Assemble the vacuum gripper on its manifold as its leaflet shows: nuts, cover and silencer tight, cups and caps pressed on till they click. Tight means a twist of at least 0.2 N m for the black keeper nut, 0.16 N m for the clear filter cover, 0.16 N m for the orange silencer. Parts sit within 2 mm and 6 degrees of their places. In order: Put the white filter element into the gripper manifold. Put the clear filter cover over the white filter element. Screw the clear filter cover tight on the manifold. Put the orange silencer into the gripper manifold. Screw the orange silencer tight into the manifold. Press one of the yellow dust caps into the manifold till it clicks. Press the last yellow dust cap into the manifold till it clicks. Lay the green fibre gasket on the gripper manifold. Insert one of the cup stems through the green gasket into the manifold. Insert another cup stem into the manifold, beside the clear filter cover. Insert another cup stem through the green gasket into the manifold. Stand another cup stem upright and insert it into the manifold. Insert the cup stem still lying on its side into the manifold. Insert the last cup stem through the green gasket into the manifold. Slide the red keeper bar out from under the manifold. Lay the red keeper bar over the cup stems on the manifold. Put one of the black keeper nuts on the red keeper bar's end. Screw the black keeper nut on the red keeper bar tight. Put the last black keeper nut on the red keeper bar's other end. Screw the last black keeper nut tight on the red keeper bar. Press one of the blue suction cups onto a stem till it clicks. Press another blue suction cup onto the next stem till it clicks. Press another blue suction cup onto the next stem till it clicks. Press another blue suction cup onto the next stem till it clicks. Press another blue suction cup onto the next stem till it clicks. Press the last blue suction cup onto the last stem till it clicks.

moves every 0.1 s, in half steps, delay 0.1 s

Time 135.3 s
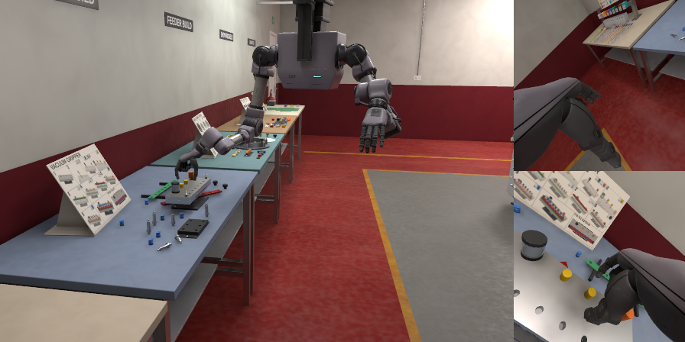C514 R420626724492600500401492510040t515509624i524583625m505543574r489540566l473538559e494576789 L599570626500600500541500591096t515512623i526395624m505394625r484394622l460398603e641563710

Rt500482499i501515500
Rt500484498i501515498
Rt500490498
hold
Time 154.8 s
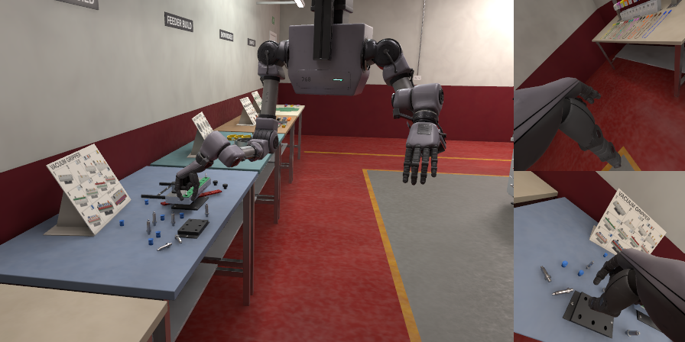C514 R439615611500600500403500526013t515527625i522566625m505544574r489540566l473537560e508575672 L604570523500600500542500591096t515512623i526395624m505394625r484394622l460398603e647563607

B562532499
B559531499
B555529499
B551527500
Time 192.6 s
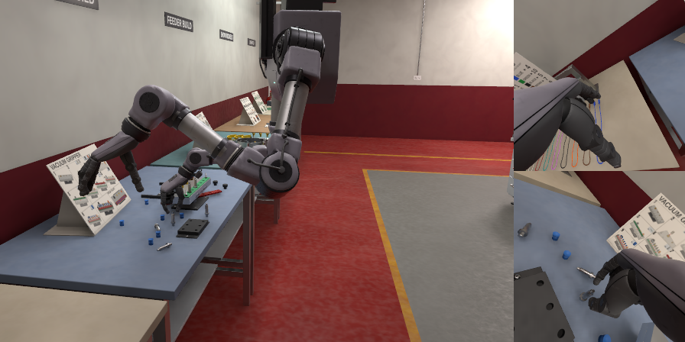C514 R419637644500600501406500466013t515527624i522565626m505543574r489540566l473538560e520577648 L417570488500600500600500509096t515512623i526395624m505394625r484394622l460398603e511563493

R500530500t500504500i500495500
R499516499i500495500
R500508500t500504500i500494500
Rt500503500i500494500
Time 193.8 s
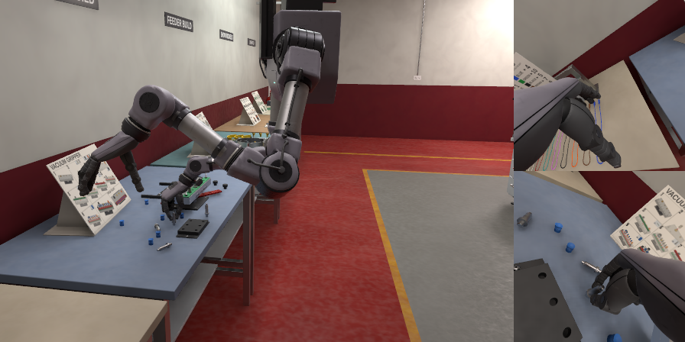C514 R419645644500600501406500466001t514533624i521554625m505544572r489540564l473538558e519577648 L417570488500600500600500509096t515512623i526395624m505394625r484394622l460398603e511563493

R537442559500506500500m500500497l500500498
R549430580500508500500m500500497r500500497l500500498
R559424593499508499500m500500497r500500497l500500498
R561422602499508499500
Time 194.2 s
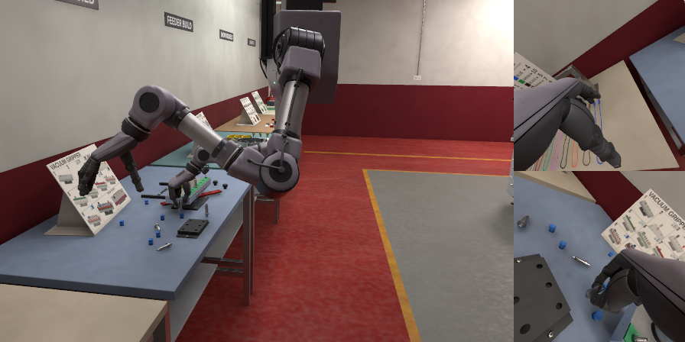C514 R426633655500600501405500470000t514534624i521554626m505544568r489540561l473538555e528576660 L417570488500600500600500509096t515512623i526395624m505394625r484394622l460398603e511563493

R557426600500510500500m500500497r500501497l500501498
R546436597500510500500
R525456593499508499500
R495484596499508499500m500501498r500501499l500501499
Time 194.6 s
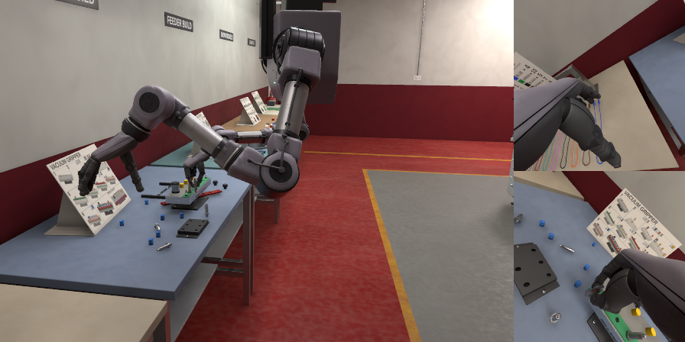C514 R437618675500600501403500476000t514534624i521554626m505544565r488541557l473538553e541562692 L417570488500600500600500509096t515512623i526395624m505394625r484394622l460398603e511563493

R468512588500508500500
R460532577500508500500
R463536557t503509497r500501499l500501499
R477530533
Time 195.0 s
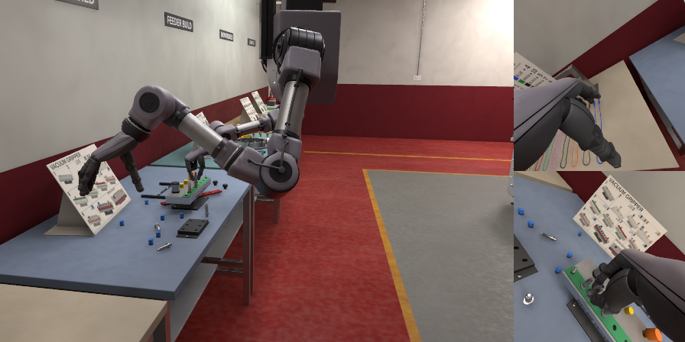C514 R434618693501600500402501481001t514534624i521554626m505545563r488542556l472539552e535550709 L417570488500600500600500509096t515512623i526395624m505394625r484394622l460398603e511563493

R488518514501502501500
hold
R500502500
hold
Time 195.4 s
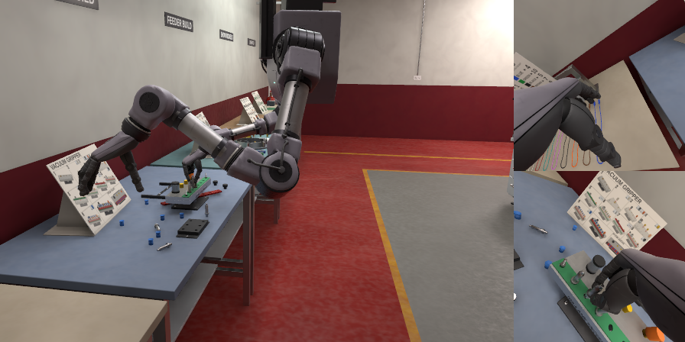C514 R430623698500600500402500483001t515534624i521555626m505545563r488543555l472540551e532552707 L417570488500600500600500509096t515512623i526395624m505394625r484394622l460398603e511563493

hold
R501502499
R503504497
R506506497
R504508499
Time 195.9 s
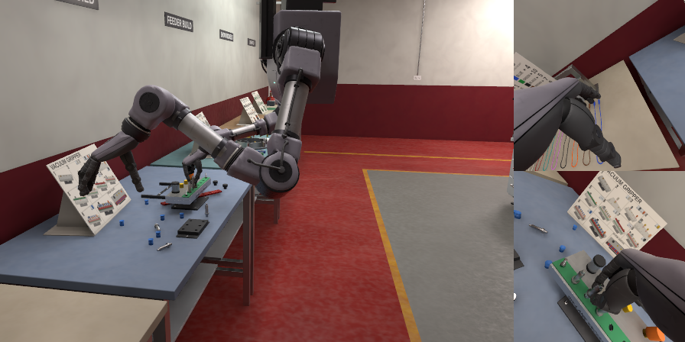C514 R431623697500600500402500483001t515534624i521555626m505545563r488543555l472540551e532553707 L417570488500600500600500509096t515512623i526395624m505394625r484394622l460398603e511563493

R501510499
R499510499
R500510500
R503500500
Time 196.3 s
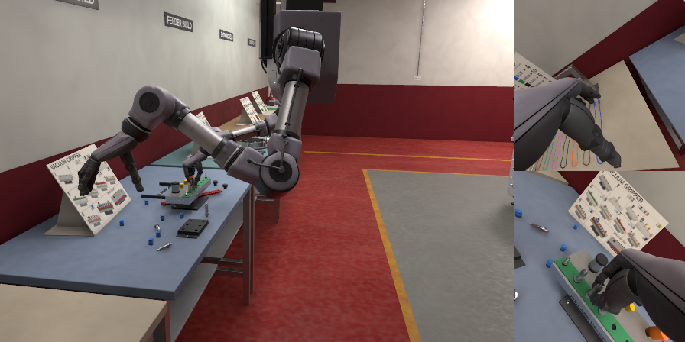C514 R431625697500600500402500483000t515534624i521555626m505545563r488543555l472540551e533554705 L417570488500600500600500509096t515512623i526395624m505394625r484394622l460398603e511563493

R501496499
hold
hold
R500500500
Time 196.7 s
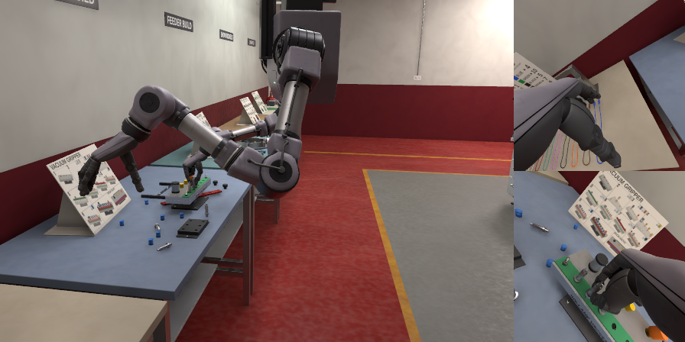C514 R431625697500600500402500483000t515534624i521554626m505545563r488543555l472540551e533554705 L417570488500600500600500509096t515512623i526395624m505394625r484394622l460398603e511563493

hold
R500502500t502503500i499494498m500500501r500500501l500500501
R500506500i499495498m500500503r500499503l500499502
R500508500m500499504r500499504
R500510500t502505499l500499502
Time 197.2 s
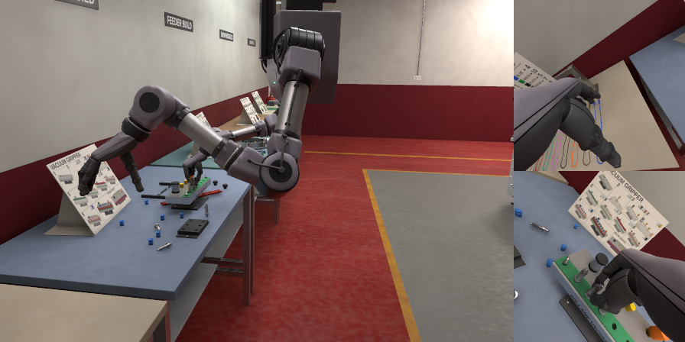C514 R431625697500600500402500483002t515533624i521554626m505545564r488543556l472540552e533554705 L417570488500600500600500509096t515512623i526395624m505394625r484394622l460398603e511563493

R500510500t500503499i500497499m500500502r500499502
R500510500t499502499
R500508500t498500501i500501502m500500508r500498507l500499506
Rt499502501i500500501
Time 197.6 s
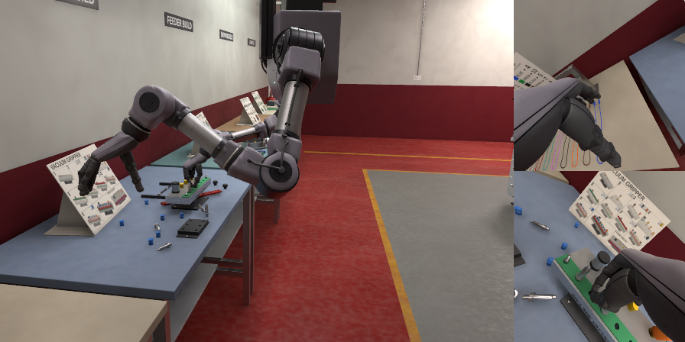C514 R431627697500600500402500483000t516537623i521550624m505544567r488541560l473539554e532555704 L417570488500600500600500509096t515512623i526395624m505394625r484394622l460398603e511563493

Rt499503501l500499505
R500500500t500505500
Rt500503499
Rt501503499i500501500
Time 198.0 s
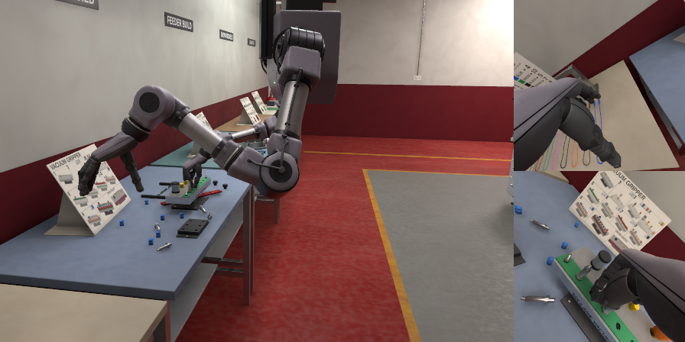C514 R431628697500600500402500483000t514538625i520548625m505544574r489540566l473538560e532556703 L417570488500600500600500509096t515512623i526395624m505394625r484394622l460398603e511563493

Rm500500499
Rt501504499i500499500r500500499l500500499
Rt501505499
Rm500500499
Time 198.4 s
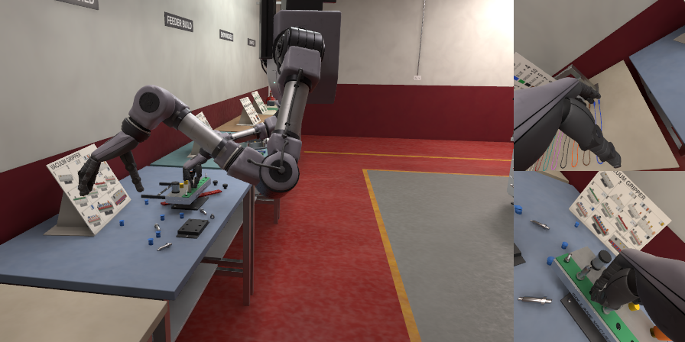C514 R431628697500600500402500483000t515538625i520548625m505544574r489540566l473538560e532556703 L417570488500600500600500509096t515512623i526395624m505394625r484394622l460398603e511563493

Rt501506498i500496498m500500498r500501498l500500498
Rm500500497r500500498l500500498
R503494500t500501499i500499500m500500498
R509488497504498502500t501494500i501508501m500500501r500500501l500500501
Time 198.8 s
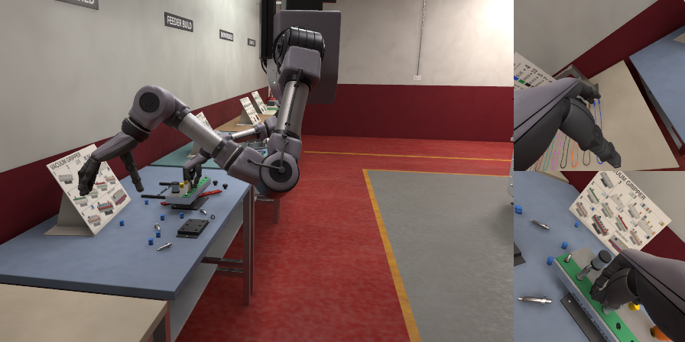C514 R431628697500600500402500483000t515540624i521550625m505544572r489540564l473538558e532556703 L417570488500600500600500509096t515512623i526395624m505394625r484394622l460398603e511563493

R530480491515496507500t500488500i501514500m500500503r500500502l500500502
R554476484527494511500i501515500
R563482479531492512500t500492500i501510500
R554490476531492515500r500500501l500500501
